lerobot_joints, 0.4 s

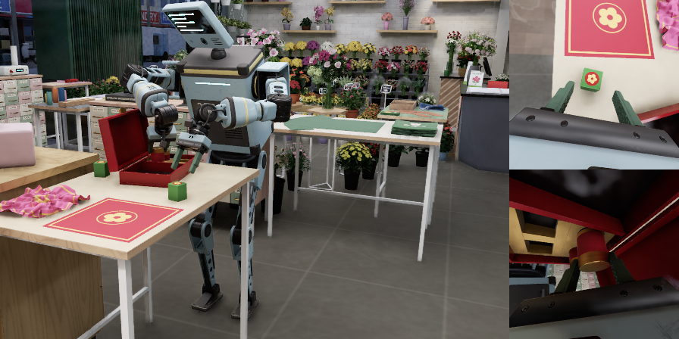R joints 120 4 -119 74 117 -104 15, 446 -108 90, -42 -48 -77, 75 -67 1, 52. L joints 101 28 -82 72 60 -60 36, 717 164 103, 56 -13 -82, -22 -98 0, 71. Torso joints 443. Base. Camera 2166 991 525, -90 -35 -25, -37 93 2
{"right_j1.pos": 120.3, "right_j2.pos": 4.4, "right_j3.pos": -118.9, "right_j4.pos": 74.3, "right_j5.pos": 116.7, "right_j6.pos": -103.7, "right_j7.pos": 15.2, "right_grip.pos": 47, "left_j1.pos": 100.9, "left_j2.pos": 27.7, "left_j3.pos": -81.8, "left_j4.pos": 71.6, "left_j5.pos": 59.8, "left_j6.pos": -59.5, "left_j7.pos": 36.1, "left_grip.pos": 65, "t1.pos": 442.9, "forward.pos": 0.0, "left.pos": 0.0, "turn_left.pos": 0.0}

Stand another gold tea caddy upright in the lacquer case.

{"right_j1.pos": 119.2, "right_j2.pos": 4.2, "right_j3.pos": -119.2, "right_j4.pos": 73.8, "right_j5.pos": 115.9, "right_j6.pos": -103.1, "right_j7.pos": 15.1, "right_grip.pos": 43, "left_j1.pos": 100.9, "left_j2.pos": 27.7, "left_j3.pos": -81.8, "left_j4.pos": 71.6, "left_j5.pos": 59.8, "left_j6.pos": -59.6, "left_j7.pos": 36.1, "left_grip.pos": 65, "t1.pos": 442.9, "forward.pos": 0.0, "left.pos": 0.0, "turn_left.pos": 0.0}
